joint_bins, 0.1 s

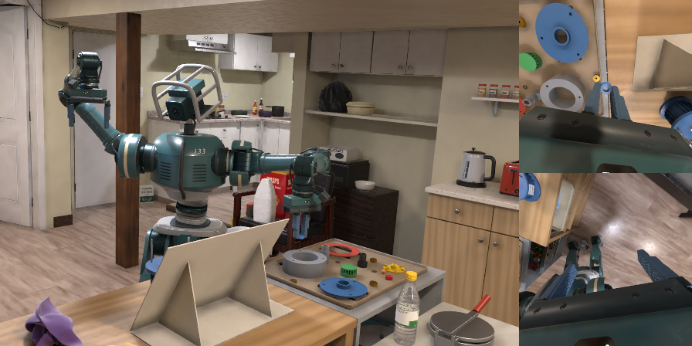R joints -1 134 41 97 -36 112 -144, 297 -292 467, 0 0 -100, 0 -100 0, 110. L joints 109 63 -104 78 -82 94 48, 498 439 190, 1 0 -100, 55 -84 1, 18. Torso joints 407. Base. Camera 2036 378 652, -98 -5 -18, -6 100 5

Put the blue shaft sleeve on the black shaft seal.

128 128 128 128 128 128 128 255 134 122 124 136 133 127 141 29 128 128 128 128
